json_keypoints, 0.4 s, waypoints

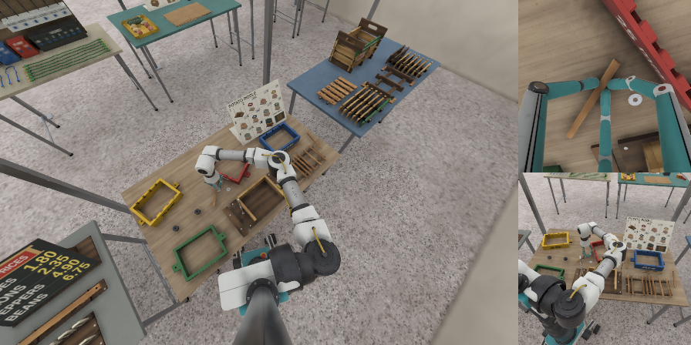R 548 130 28, 0 0 -100, -34 -94 0, 10, tips 0 -16 199, 9 6 198, -6 5 199. Base. Camera 98 -19 1053, 42 -11 -90, -26 -97 0
{"arm": {"points": [547.3, 130.6, 148.2, 552.9, 144.5, 28.2, 542.6, 116.3, 28.2], "thumb": [0.0, -15.6, 199.2], "index": [9.1, 5.8, 198.4], "middle": [-5.9, 5.2, 198.9]}, "base": [0.0, 0.0, 0.000]}

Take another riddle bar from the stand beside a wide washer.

{"arm": {"points": [546.5, 129.8, 139.1, 550.6, 139.2, 19.1, 543.7, 120.4, 19.1], "thumb": [0.0, -11.4, 197.9], "index": [7.2, 4.7, 197.5], "middle": [-3.9, 1.9, 197.3]}, "base": [0.1, 0.1, 0.000]}
